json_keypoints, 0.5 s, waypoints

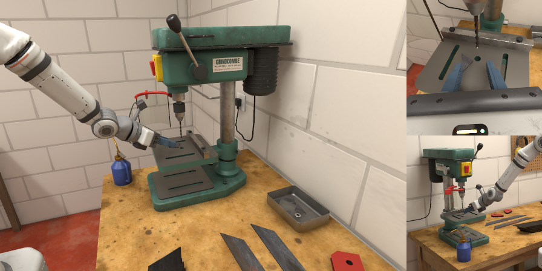R 322 -501 204, 27 -82 -51, -95 -32 2, 42. Camera -436 -381 533, 88 -29 -38, -32 -95 -3
{"arm": {"points": [289.8, -403.2, 265.5, 351.2, -491.3, 203.7, 292.2, -511.3, 205.0]}}

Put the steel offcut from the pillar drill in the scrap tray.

{"arm": {"points": [298.5, -400.7, 261.7, 363.7, -486.7, 200.6, 305.2, -508.3, 200.5]}}
